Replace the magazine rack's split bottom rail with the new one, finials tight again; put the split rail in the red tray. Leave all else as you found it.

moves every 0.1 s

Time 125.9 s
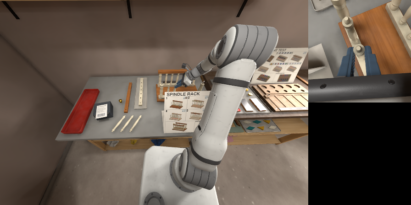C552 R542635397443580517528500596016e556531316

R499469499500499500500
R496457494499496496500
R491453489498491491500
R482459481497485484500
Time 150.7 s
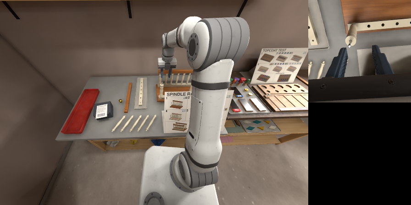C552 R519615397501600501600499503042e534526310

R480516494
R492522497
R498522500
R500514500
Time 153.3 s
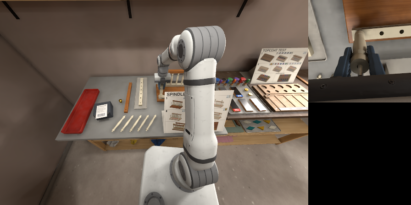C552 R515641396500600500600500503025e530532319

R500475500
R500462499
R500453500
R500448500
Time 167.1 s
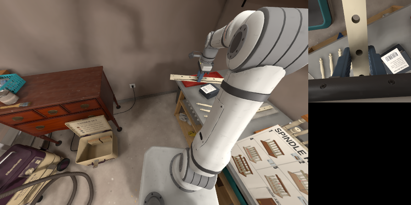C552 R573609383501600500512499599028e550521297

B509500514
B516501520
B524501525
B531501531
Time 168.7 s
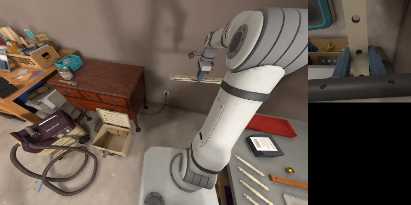C552 R573609383501600500512500599028e550521295

R500499499 B532513524
B527513520
B522514514
R501499499 B516515506
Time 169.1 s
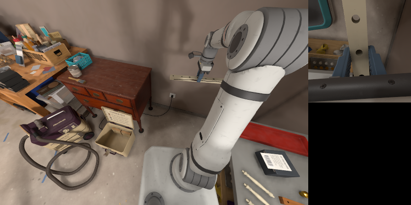C552 R573609383501600500512500599028e550521297

B510516498
hold
hold
hold
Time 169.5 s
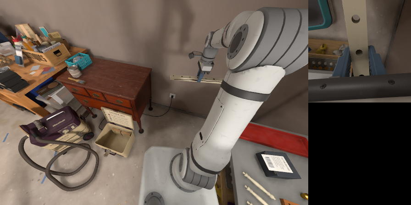C552 R573609383501600500512500599028e550521297

hold
hold
hold
R512503492500502500500 B500500500
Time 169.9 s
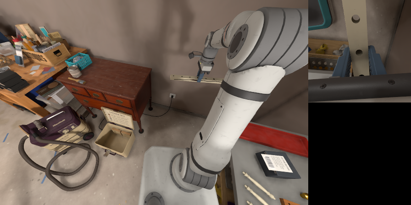C552 R574610383501600500513500599028e550521297

R526506484500505500500
R536507476500513500500
R541510476500522500500
R539511477500527500500
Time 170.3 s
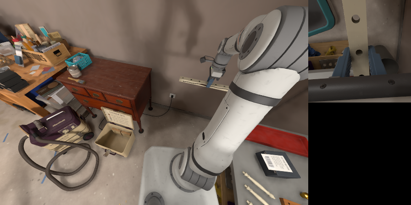C552 R590614373500600500537499593028e554520294

R535508477500528500500
R532507480499528499500
R531508482499529499500
R531508481500529500500
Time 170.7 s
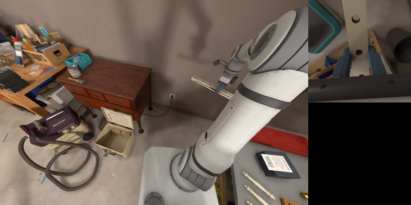C552 R604617364501600500573499569028e559520292

R532508480500529500500
R532508481500529500500
R531508482500529500500
R531507481500528500500
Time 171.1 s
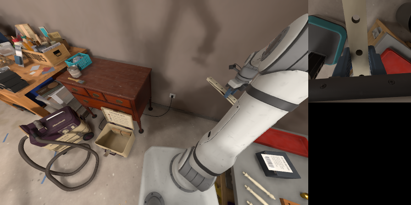C552 R618621356500600500595500530028e564521291

R531507481500528499500
R531508481500529499500
R531508481500529500500
R532508481500529500500
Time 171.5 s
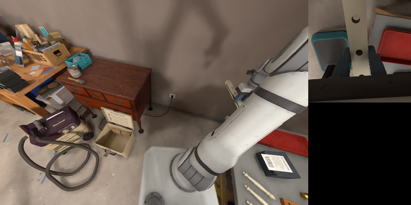C552 R632625348500600500599500487028e570522291

R532509481499529500500
R532509482499528500500
R531508482500528500500
R531508481500529499500
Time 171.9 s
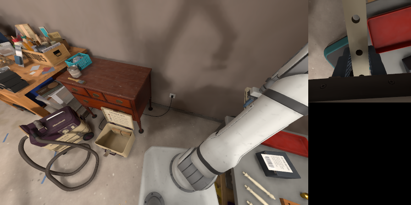C552 R646629339500600500584500446028e578526291

R531508481500529499500
R532509481500529500500
R532509481500529500500
R531509481500529500500
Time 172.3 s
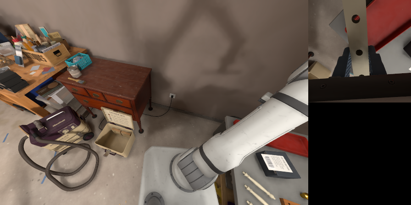C552 R660633331500600500552500415028e587530290

R531508482500528499500
R532509482500528499500
R532509482500529500500
R532509481500529500500
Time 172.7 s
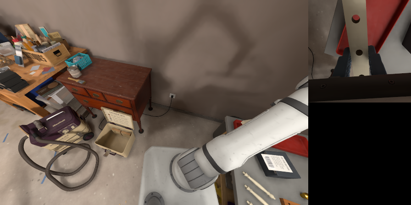C552 R674637323500600500510500401028e597535289

R533509481500528499500
R537511478500527499500
R541513476500524500500
R537512478500515500500
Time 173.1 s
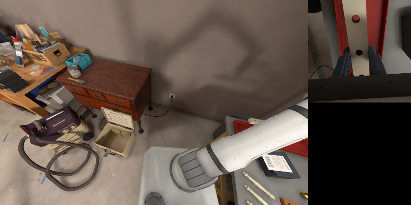C552 R690642313500600500473500404028e608544286

R528509483500507500500
R515504491
hold
R500500500499500499500
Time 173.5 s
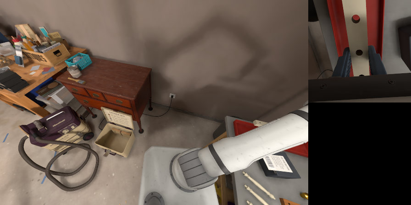C552 R696644310500600500469500405028e614549285

hold
hold
R499510501500501500500
R497522502
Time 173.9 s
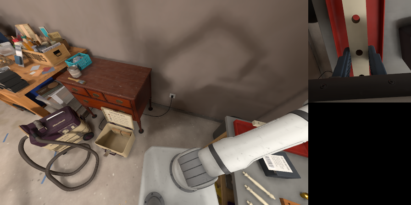C552 R696648310501600499468500405028e614549285

R497533503501502500500
R497537503501502500500
R497539502
R498539502500501500500
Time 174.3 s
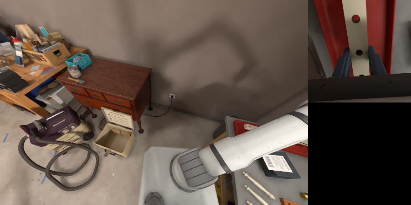C552 R694664311500600500466500406028e618555287

R499533501
R500526500
R500516500
R500508500
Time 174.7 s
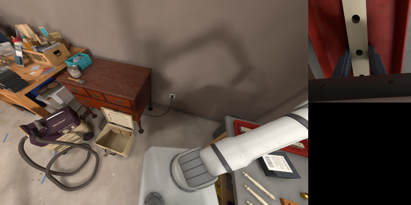C552 R694674311500600500466500406028e622561288

R500502500
hold
hold
R500500500500500500516
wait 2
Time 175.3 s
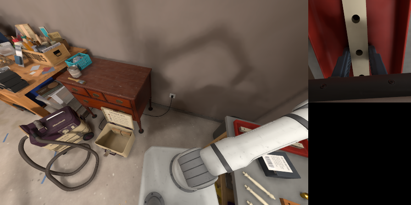C552 R694675311500600500466500406034e622561288

hold
hold
hold
R500495499
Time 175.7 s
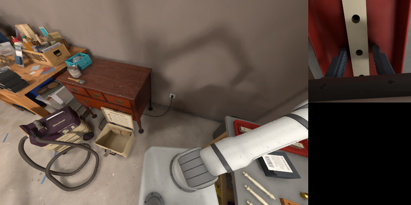C552 R694675311500600500466500406044e622561288

R500487499
R500477500
R500469500
R500464495
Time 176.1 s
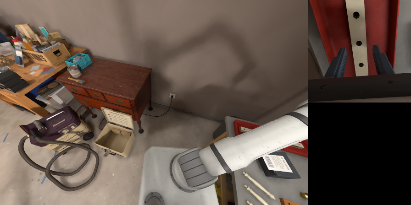C552 R694666311500600500466500406044e619557287

R501462485
R502466469
R503473452500499500500
R503481440
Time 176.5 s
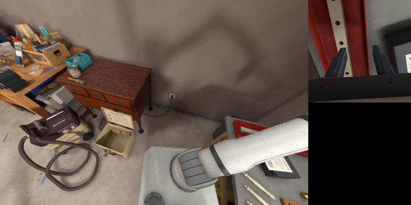C552 R695650295500600500467501406044e615548280

R504487436
R505491436
R505494435499499500500
R505496435
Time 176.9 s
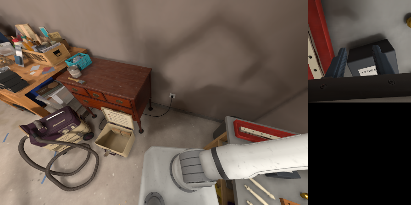C552 R697647266500600500467500405044e614545266

R505496435
R506497435
R506498435500499500500
R506498435
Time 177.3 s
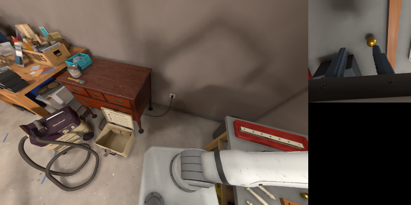C552 R700645238500600501468501405044e615547252

R506498436
R506497436
R506497435
R506496436
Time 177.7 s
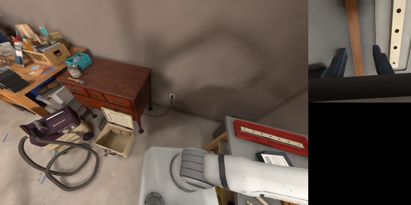C552 R702644209500600500468500405044e618554239

R506495437
R505495444
R503496456
R502497473
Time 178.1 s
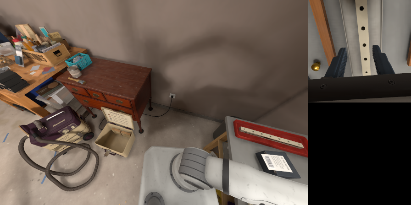C552 R704642187500600500468500405044e621564227

R501498489
hold
hold
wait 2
R501500501
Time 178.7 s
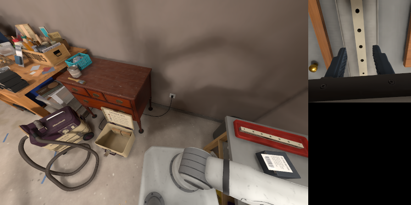C552 R704642186500600500468500405044e621566225

R501500502
hold
hold
hold
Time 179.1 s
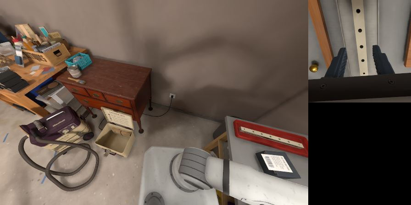C552 R704642186500600500468500405044e621566225

R499510500
R497521501
R498528501
R499530501
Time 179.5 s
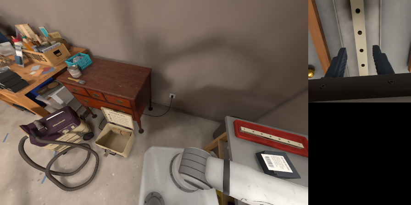C552 R704651186500600500468500405044e622567225

R499532500500499500500
R500532500
R500531500
R500530500
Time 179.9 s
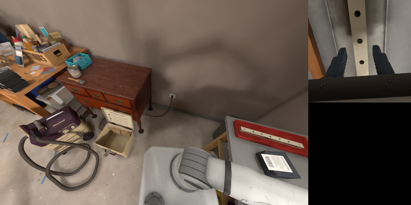C552 R703665186500600500469500405044e624573224

R500528500
R500524500
R500515500
R500507500
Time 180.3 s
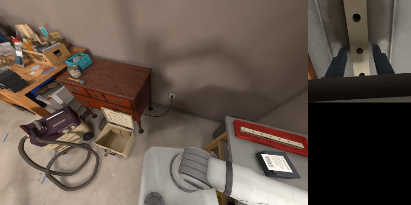C552 R703674186500600500469500405044e626578223

hold
hold
R500500501499500500460
R500500501499500500460
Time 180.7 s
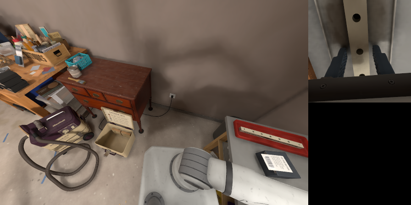C552 R703674186500600499469500405044e626578223

R500499500500500500460
R500499499500500500461
hold
R500500501
hold
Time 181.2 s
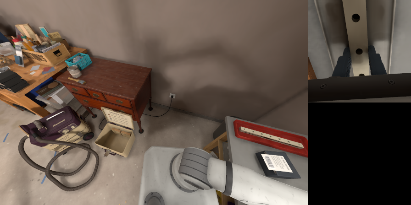C552 R703674186500600499469499405028e626578223

hold
hold
R500486500
R499470502
R494457509500499500500
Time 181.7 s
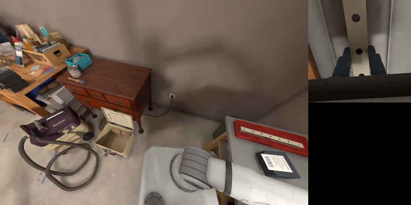C552 R703668187500600499469499405028e625574224

R488454519500497500500
R481456532500494500500
R475461542500492500500
R472465547500490500500
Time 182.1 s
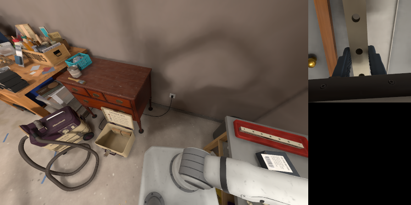C552 R696650199501600499477499403028e616554232

R470468549501488501500
R469471551501488501500
R470473551500488501500
R470473551500488501500
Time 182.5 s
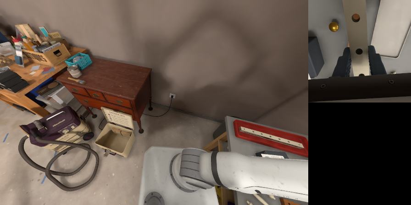C552 R683637221501600499495499400028e602536245

R469474552501487500500
R469475552501487500500
R469475552500488501500
R470475552500488501500
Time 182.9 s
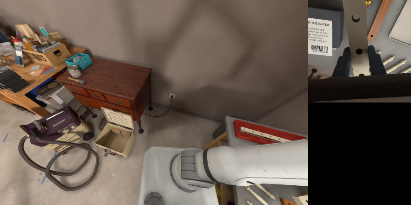C552 R669626244500600499513499401028e587525256

R470474552501488500500
R469474552501487500500
R469475552500487501500
R469475552500488501500
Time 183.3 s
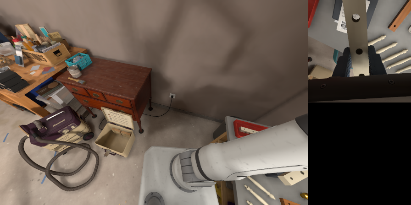C552 R656615266501600499532499405028e570518263

R469474551501488500500
R469473551501488500500
R469474551500488501500
R470474551500490501500
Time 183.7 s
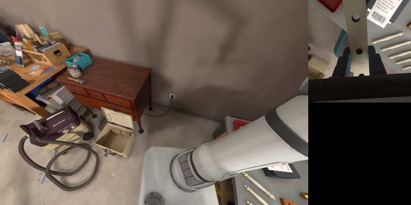C552 R642604289501600499548499413028e556515266

R472475548501492500500
R476478539501495500500
R483484529
R492492516
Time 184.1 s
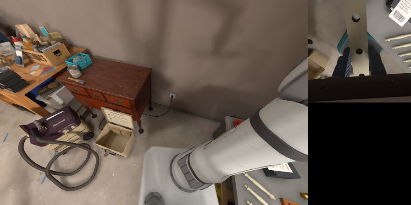C552 R632595306501600499555499417028e550514266

R498497506
hold
R500499500
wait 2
R500499499
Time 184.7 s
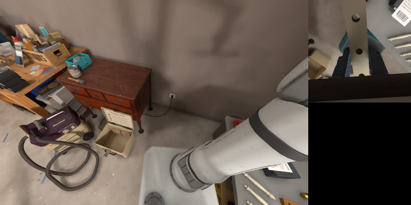C552 R631594307501600500555499417028e549514266

hold
hold
hold
B498500498
B493500491
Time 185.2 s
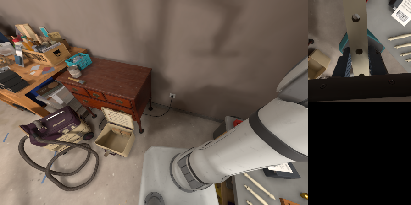C552 R631594307501600500555499417028e549514266

B486500478
R500499498 B478501462
B471501447
R501500498 B464502434
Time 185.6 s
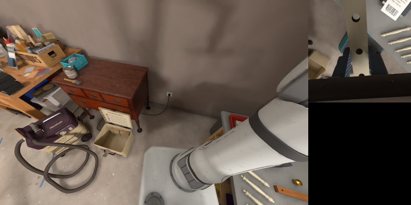C552 R631594307501600499555499417028e549514266

B458502422
B454503412
B451504403
B449505393
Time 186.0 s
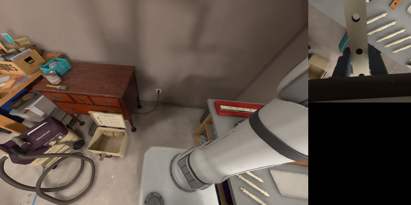C552 R631594306501600500555499416028e550514263

R500500499 B447508390
B447508388
B449508392
B449512400
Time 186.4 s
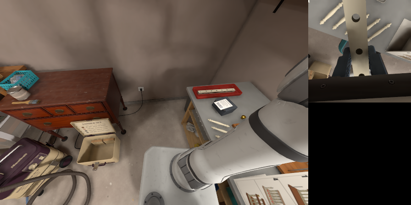C552 R631595306500600499555499417028e548514265

R496497498 B453512412
B462508426
R506504507 B463513449
B467515467
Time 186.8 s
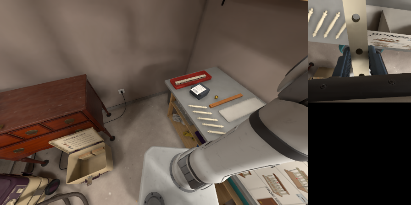C552 R631595306500600499555500417028e548514266

B476513475
R504503505 B483514485
B489516500
hold
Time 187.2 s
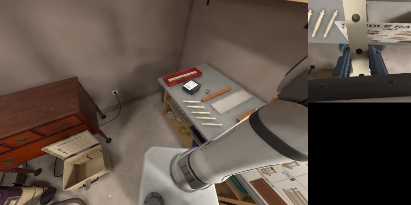C552 R631594307501600500555499417028e550514267

hold
hold
hold
hold
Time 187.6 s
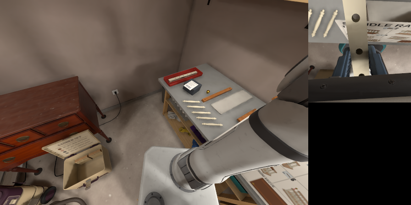C552 R631594307501600500555499417028e549514266

hold
hold
hold
hold
B500500500
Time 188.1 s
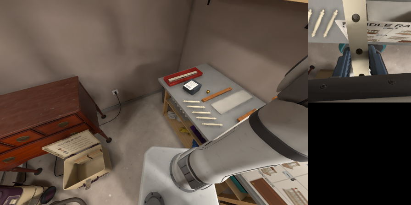C552 R631594307501600500555499417028e549514266

B500500496
B499500488
B499500477
B500500463
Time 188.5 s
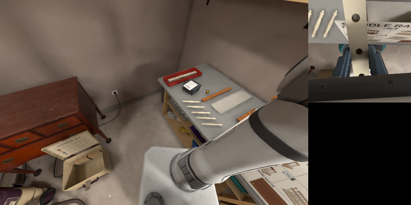C552 R631594307501600500555499417028e549514266

R501500500 B501500451
R501500499 B501500440
B502500430
B503499421
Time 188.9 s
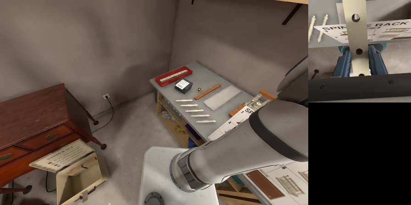C552 R631594306501600500555499416028e549514266

B504499413
B504500404
R500499499 B504499395
B505499389
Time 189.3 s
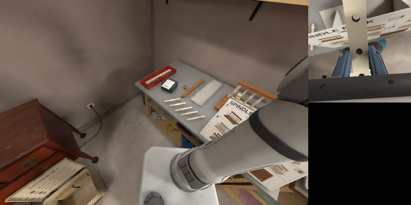C552 R631594306501600500555499417028e550514266

R501500500500501500500 B504500385
B504500382
B506497381
B506498381
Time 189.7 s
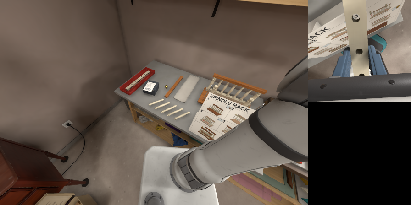C552 R631594306501600500554499416028e549514266

B503501383
B505498387
B506496392
B503501400
